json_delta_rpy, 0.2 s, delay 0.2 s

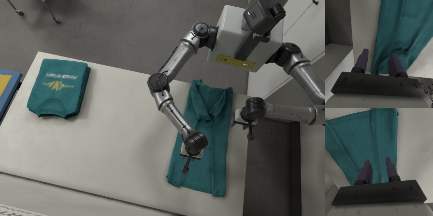R 664 -148 138, 21 1 -98, 3 -100 -1, 35. L 458 56 183, 13 0 -99, 3 -100 0, 50. Base. Camera 811 -279 1138, -33 -5 -94, -24 97 3

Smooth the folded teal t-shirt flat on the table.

{"base": {"forward": 29.3, "left": 2.2, "turn_left": -0.1}}
